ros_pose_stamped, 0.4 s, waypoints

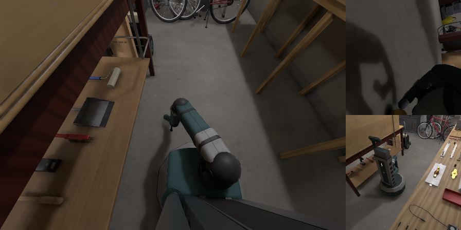R 576 241 18, 49 -25 -84, 47 88 1, 17, tips 15 25 124, 16 70 125, 6 44 73. Base. Head 3 60. Camera 7 177 1064, 50 3 -87, 5 -100 0
pose: {position: {x: 0.5757, y: 0.2410, z: 0.0178}, orientation: {x: 0.232, y: 0.929, z: -0.063, w: 0.280}}
gripper: {position: 0.0166}
thumb: {thumb_x: 0.0152, thumb_y: 0.0250, thumb_z: 0.1238}
index: {index_x: 0.0156, index_y: 0.0697, index_z: 0.1247}
middle: {middle_x: 0.0061, middle_y: 0.0436, middle_z: 0.0730}
base: {forward: 0.0000, left: 0.0000, turn_left: 0.000}
head: {pan: 0.052, tilt: 1.047}

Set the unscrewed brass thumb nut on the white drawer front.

pose: {position: {x: 0.5755, y: 0.2410, z: 0.0180}, orientation: {x: 0.233, y: 0.929, z: -0.063, w: 0.280}}
gripper: {position: 0.0096}
thumb: {thumb_x: 0.0153, thumb_y: 0.0307, thumb_z: 0.1244}
index: {index_x: 0.0156, index_y: 0.0645, index_z: 0.1253}
middle: {middle_x: 0.0060, middle_y: 0.0437, middle_z: 0.0750}
